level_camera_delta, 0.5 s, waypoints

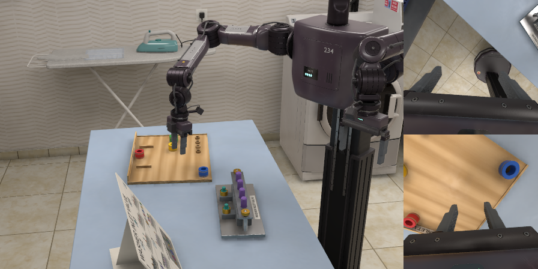R -105 900 1840, -6 100 -5, 57 0 -82, 50. L 431 664 1317, 0 100 0, -67 0 74, 110. Base. Camera 1861, -1 42 91, 100 2 0

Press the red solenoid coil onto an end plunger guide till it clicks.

R338538616497545507500 L500500500 B500500500
